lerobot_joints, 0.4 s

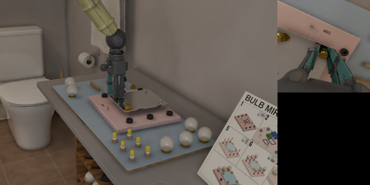R joints 137 -12 -14 108 33 -36 159, 717 -251 84, 0 0 -100, 14 99 0, 34. Torso joints 568. Camera -126 -1363 652, 61 70 -38, 76 -65 4
{"j1.pos": 137.4, "j2.pos": -12.5, "j3.pos": -13.7, "j4.pos": 108.0, "j5.pos": 32.6, "j6.pos": -35.7, "j7.pos": 159.0, "grip.pos": 31, "t1.pos": 567.9}

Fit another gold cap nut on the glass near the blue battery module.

{"j1.pos": 139.6, "j2.pos": -12.1, "j3.pos": -12.7, "j4.pos": 106.9, "j5.pos": 28.9, "j6.pos": -38.0, "j7.pos": 156.1, "grip.pos": 36, "t1.pos": 567.6}
